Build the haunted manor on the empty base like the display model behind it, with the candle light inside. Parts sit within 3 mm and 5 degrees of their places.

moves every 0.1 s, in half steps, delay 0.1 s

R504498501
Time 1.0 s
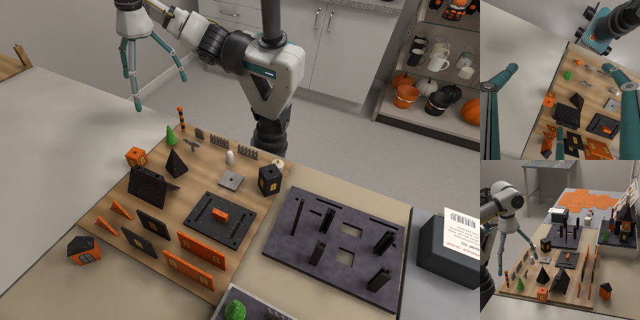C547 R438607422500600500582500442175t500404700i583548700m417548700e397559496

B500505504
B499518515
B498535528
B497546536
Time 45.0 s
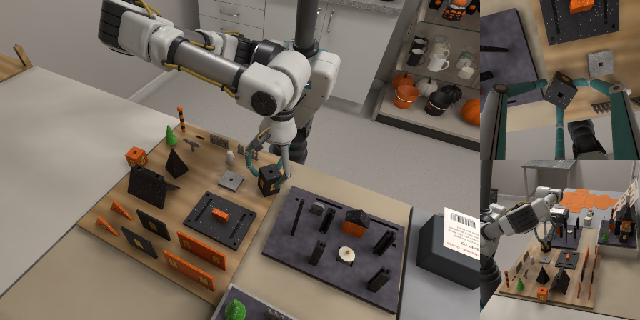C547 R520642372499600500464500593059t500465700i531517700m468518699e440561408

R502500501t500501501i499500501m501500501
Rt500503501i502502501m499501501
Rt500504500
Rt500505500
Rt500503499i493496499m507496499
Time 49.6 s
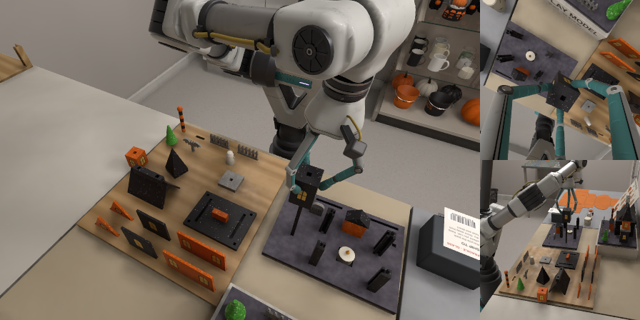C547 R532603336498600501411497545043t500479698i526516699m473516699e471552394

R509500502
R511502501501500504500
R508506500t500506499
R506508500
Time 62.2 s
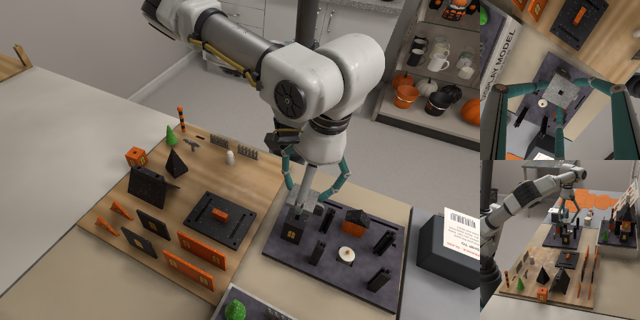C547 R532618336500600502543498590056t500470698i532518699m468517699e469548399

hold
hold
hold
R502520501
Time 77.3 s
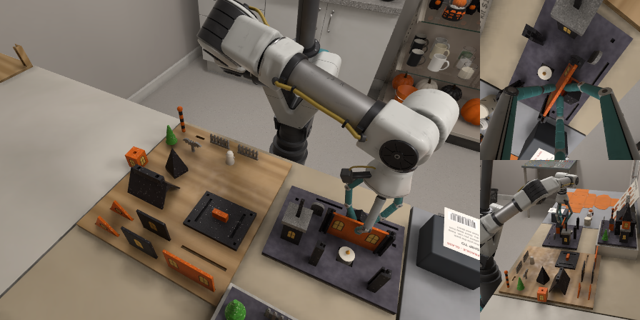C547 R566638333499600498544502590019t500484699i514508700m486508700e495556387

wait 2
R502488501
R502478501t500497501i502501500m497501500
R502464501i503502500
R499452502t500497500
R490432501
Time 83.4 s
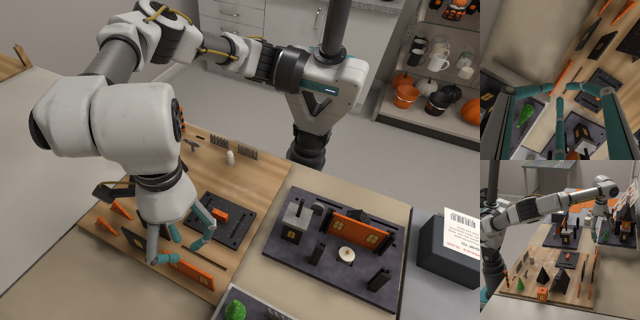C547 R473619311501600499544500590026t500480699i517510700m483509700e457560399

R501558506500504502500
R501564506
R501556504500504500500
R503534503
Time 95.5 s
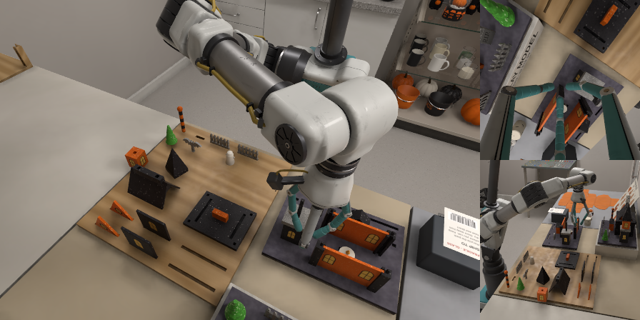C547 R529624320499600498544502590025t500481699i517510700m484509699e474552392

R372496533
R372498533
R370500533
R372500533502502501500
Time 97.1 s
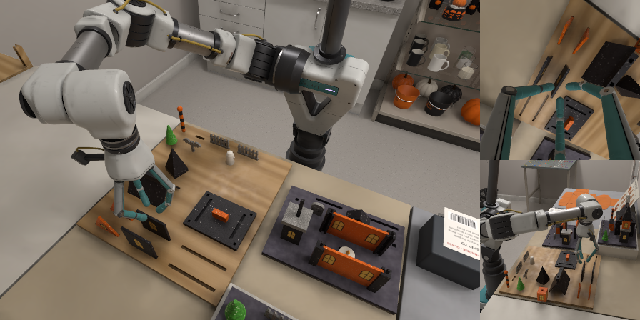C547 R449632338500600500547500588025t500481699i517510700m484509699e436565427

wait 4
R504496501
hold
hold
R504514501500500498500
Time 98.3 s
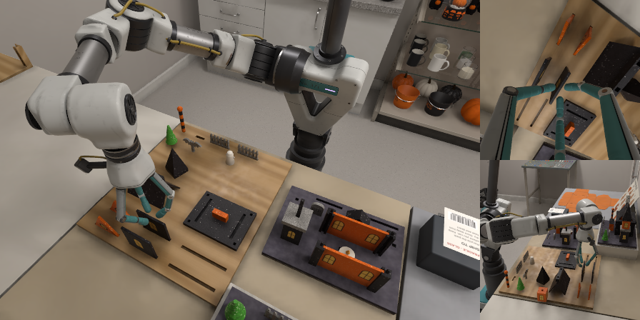C547 R449637338501600500547500588021t500483699i514508700m485509699e434567427

Rt500503499i496497498m503498499
Rt500507498i490494496m509495497
Rt500503500i498499500m503498500
R504498501t500498501i503502502m501499502
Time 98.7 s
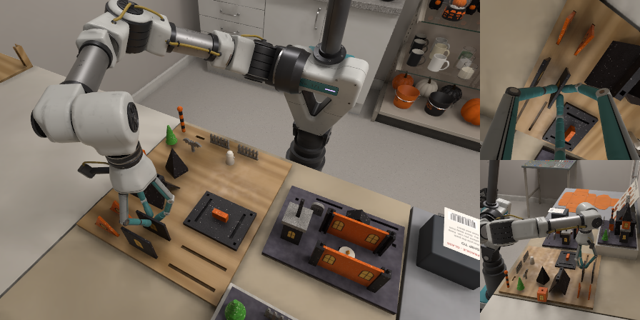C547 R449640339501600500547500588007t500489698i507505697m492505698e434569427

Rm501499502
Rm503498500
Rm505497500
Rm505497500
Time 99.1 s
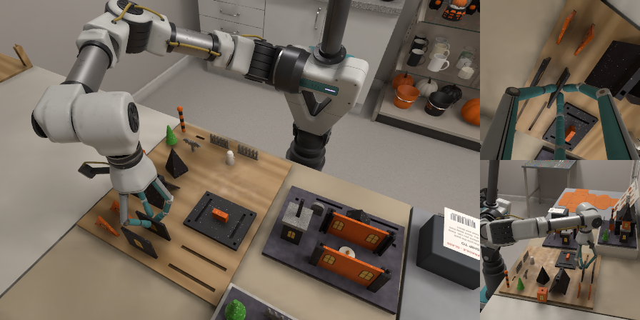C547 R449641339501600500547500588010t500486700i511507700m493504700e434569427

Rt500501499i498498499m501499499
Rt500507498i491494497m507496496
Rt500513495i484491493m513492492
Rt500515495i483490492m517489491
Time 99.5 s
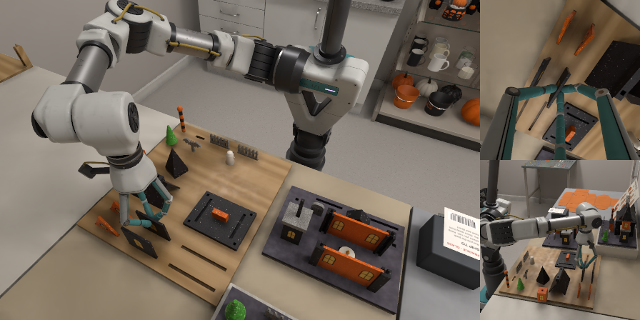C547 R449641339501600500547500588004t500488699i507504698m497503699e434569427

hold
hold
R502484501
R502470501
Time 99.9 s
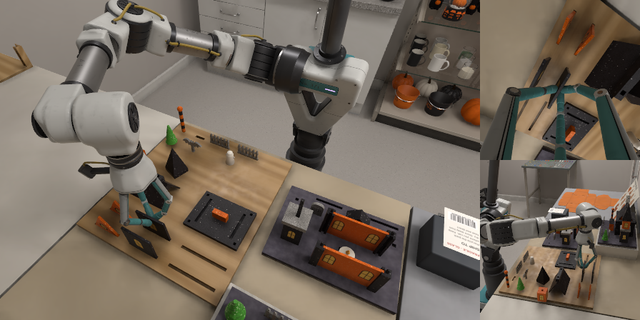C547 R449641339501600500547500588002t500489698i506503698m497503698e434569427

R502450501
R504438501
R514422498500496500500e517470496
R528414495500492500500
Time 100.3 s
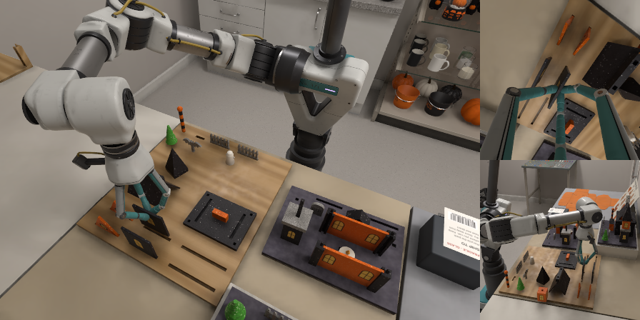C547 R449633339501600500547500588002t500489698i506503698m497503698e435567427

R555410490500482500500
R585416484500470500500
R606432479502462500500
R622448477502456500500
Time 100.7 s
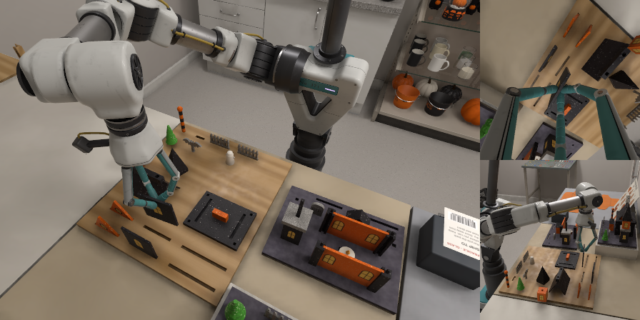C547 R458619337501600500536500593002t500489698i506503698m497503698e439560424

R626466476502454500500e542480448
R628476475501454498500e544482447
R628482475501454498500
R628482475501454498500
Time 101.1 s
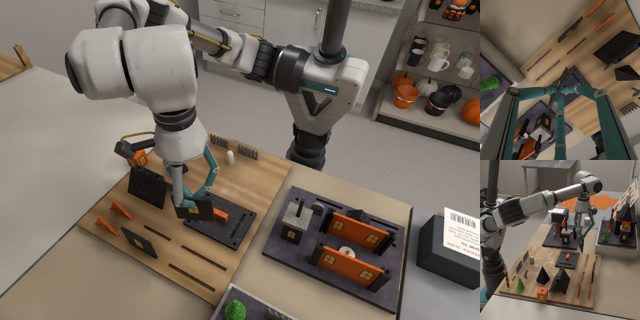C547 R476614333501600501514499599002t500489698i506503698m497503698e447556416

R628484477501454498500
R628484477501454496500
R628484475501454496500
R626484476499456496500e561496441
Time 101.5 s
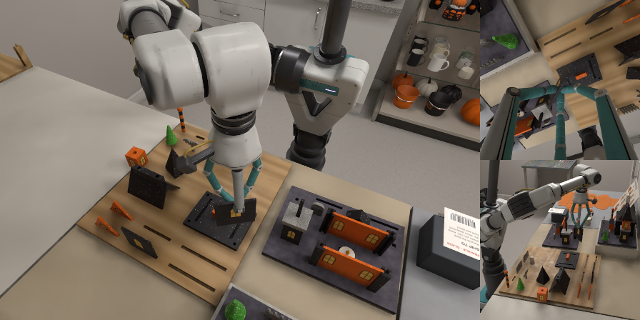C547 R497611329502600503488498599002t500489698i506503698m497503698e456554406

R628484475499454496500e570494441
R628484477499454496500
R628484475499454496500
R626486476499454496500
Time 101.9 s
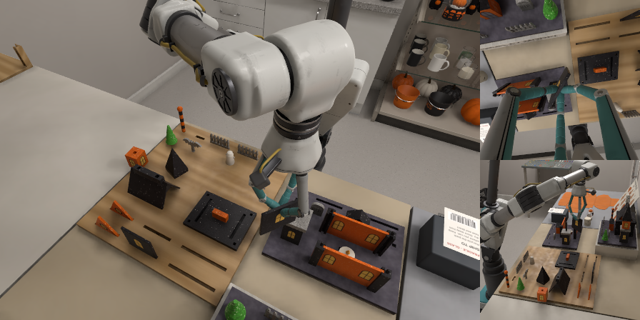C547 R521609325503600503459498591002t500489698i506503698m497503698e468552396

R628486475501454496500
R628486477501454496500
R628486475499456496500
R626486476499456496500
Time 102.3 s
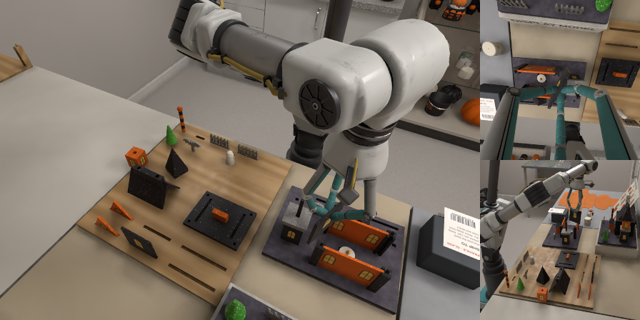C547 R539607321504600505439499579001t500489698i506503698m497503698e482553387

R626490478499454496500
R626498476499454496500
R622514477499456496500e607524466
R610530480499462496500
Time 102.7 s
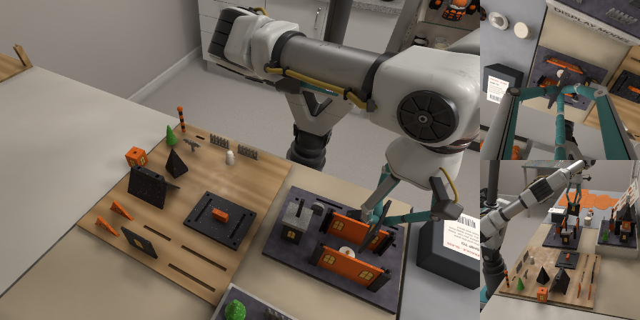C547 R562605317505600506418500558001t500489698i506503698m497503698e500556379

R579544486499472496500
R544548493
R516536498
hold
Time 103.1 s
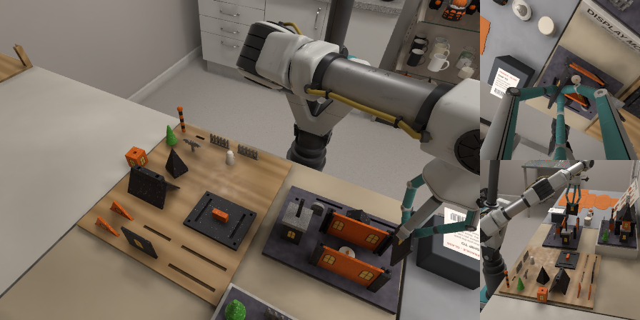C547 R575612314506600507411502545001t500489698i506503698m497503698e512560375

R501504504498500500500
hold
hold
hold
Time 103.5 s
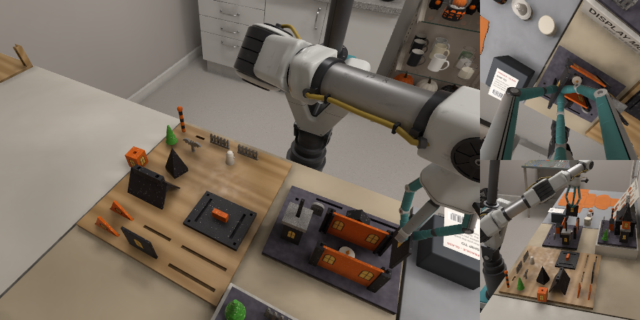C547 R575614315505600506410502544001t500489698i506503698m497503698e512560375

hold
hold
R499500502
hold
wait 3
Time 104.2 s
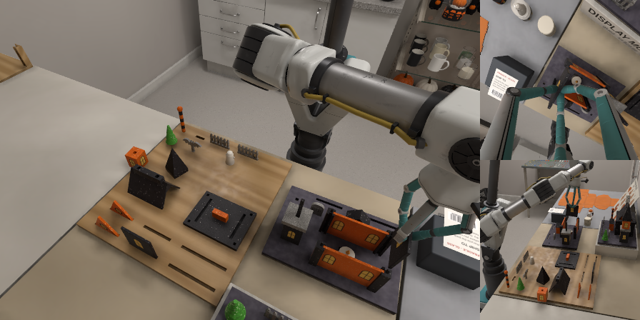C547 R575614315506600506410502545001t500489698i506503698m497503698e511560375

hold
R501502504500504500500
R501506504
R501508504
R500510502500502500500
R498508499
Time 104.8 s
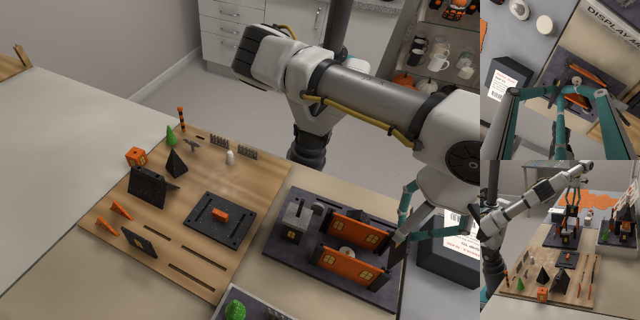C547 R575615315506600506411502546001t500489698i506503698m497503698e510561375

R500508500498500500500
R501506506493500504500
R507506511489500505500
R507506513489500505500
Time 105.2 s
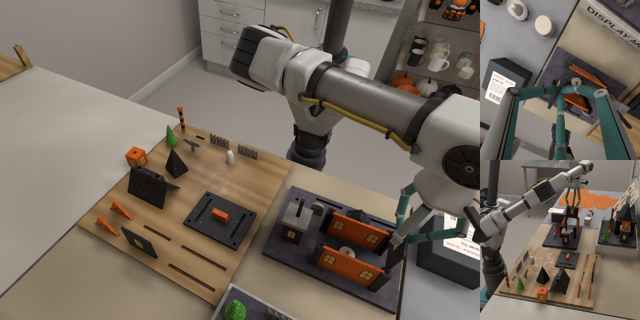C547 R574617314505600505411502546001t500489698i506503698m497503698e509561374

R505508511491500504500
R504508507
hold
hold
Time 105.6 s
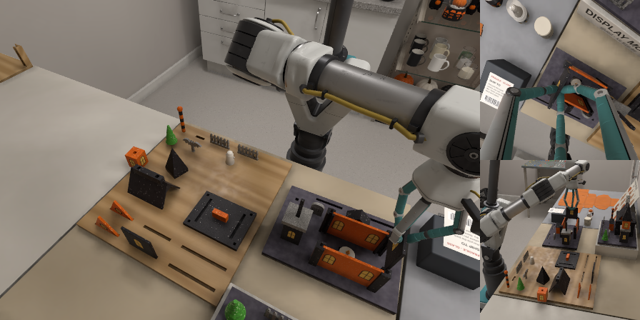C547 R575619316503600499411502546001t500489698i506503698m497503698e508559376

hold
hold
R500514502
R500534502
R500552502
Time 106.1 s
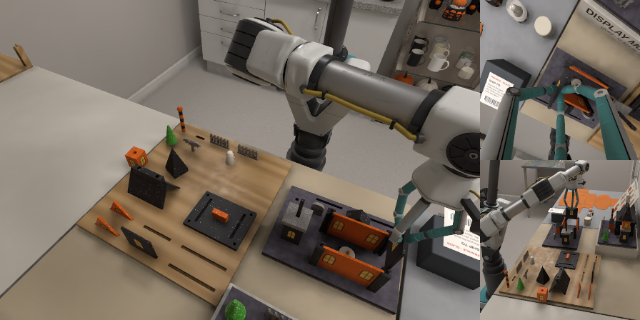C547 R575620316503600499411503546001t500489698i506503698m497503698e507559376

R500560502
R502562501
R502560501
R502556501
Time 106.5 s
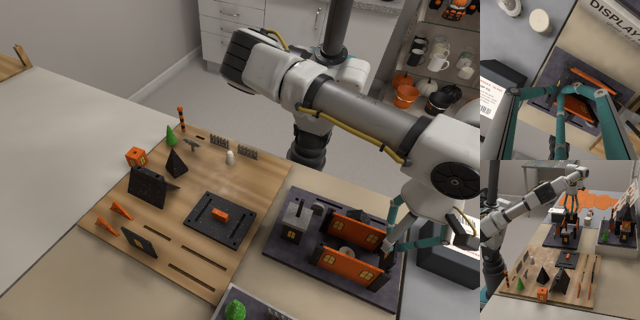C547 R575628316502600499411502546001t500489698i506503698m497503698e505562374

R500546502
R500530502
hold
hold
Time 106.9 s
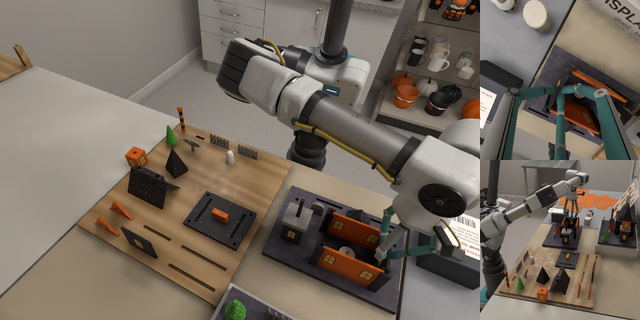C547 R575637316502600499411502546001t500489698i506503698m497503698e503566373

hold
hold
Rt500506498i492496497m508494496
Rt500499500i500500501m501500500
Ri501500500m499500500
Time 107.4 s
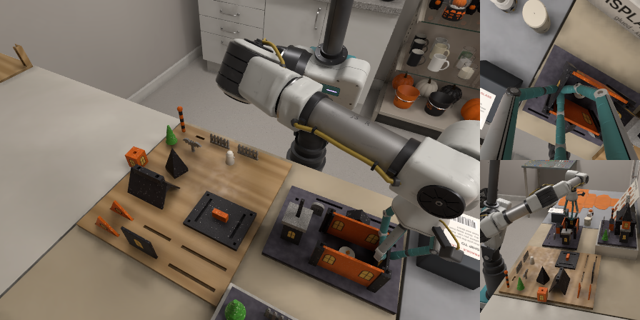C547 R575638316502600499411503546002t500489698i506504698m497503698e503566372

Rt500499500i501501500m499501500
Rt500499500i502501499m498501500
Rt500498500m498501500
Rt500498500i502501500m497501500
Ri503501500m496501500
Ri504502501m493503500
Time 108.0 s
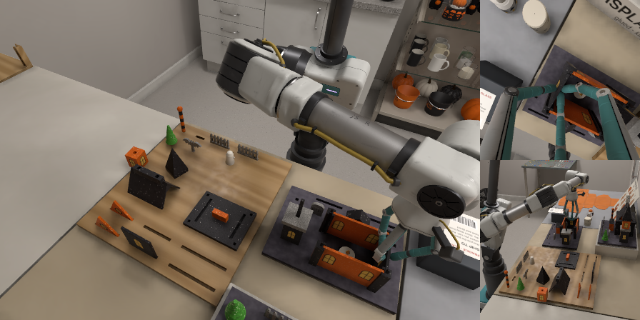C547 R575638316503600499411503546009t500485699i509505698m494505699e503566372

hold
Rt500499501i503502501m496502501
hold
Ri501501501m499500501
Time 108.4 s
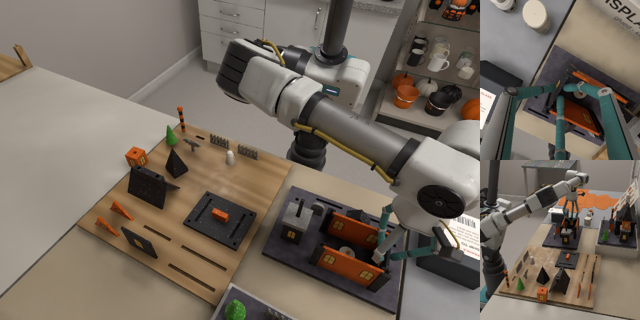C547 R575638316503600499411503546017t500485699i512507699m488508699e503566372

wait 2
R502488501
R502478501t500498500i502501500m498501500
R502462501t500497500i503502500m497501500
R497454503500502500500m497501500
R476446504500508500500
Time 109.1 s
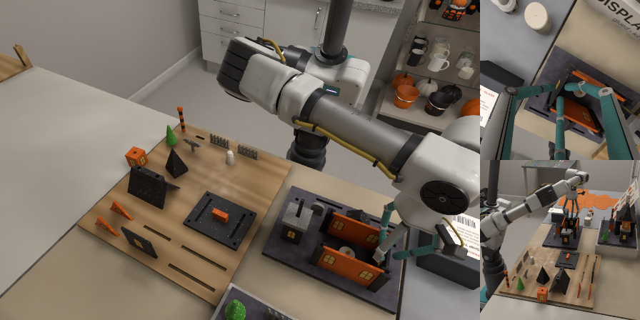C547 R575636316503600499411503546022t500483700i515509700m485509700e504565373

R448444507500518500500
R414452510500530500500e438468530
R390462514502538500500
R374474516502544500500
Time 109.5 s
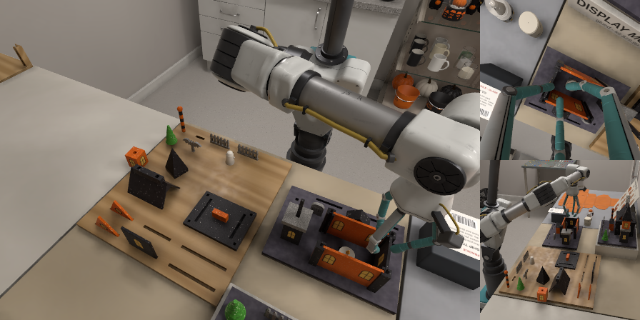C547 R568626316503600499416503554026t500481700i517510700m483509700e499561376

R370482515502546501500
R368488515502546501500
R370492515502546501500
R370494515502546501500
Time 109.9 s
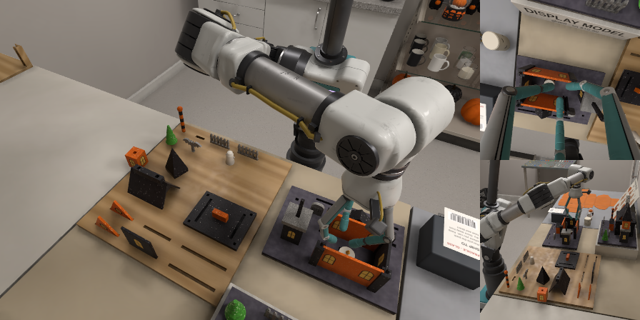C547 R547623318502600499432502573026t500481700i517510700m483509700e483557383

R370496515500546502500
R370498515500546502500e425496554
R370498515500544502500
R372498514502546501500
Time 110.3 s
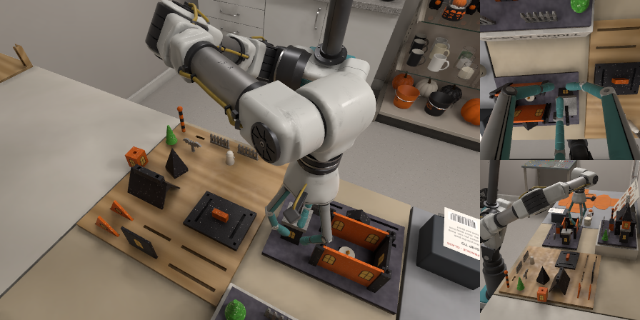C547 R527622320502600499451502587026t500481700i517510700m483509700e468557392

R372500514502546501500
R372502514502546501500
R370500515500546502500
R370500515500544502500
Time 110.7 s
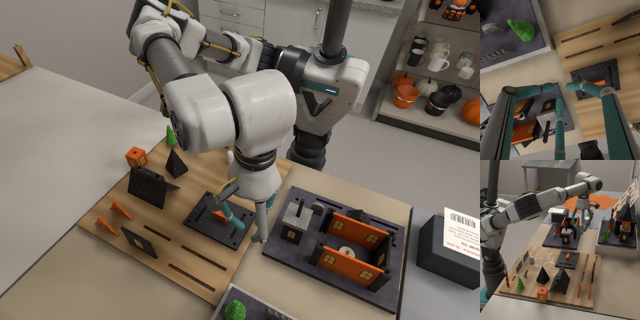C547 R502623322502600500479501598026t500481700i517510700m483509700e457557401

R370500515500546502500e456510544
R372504514500546502500
R372504514500546502500
R372508514500546502500
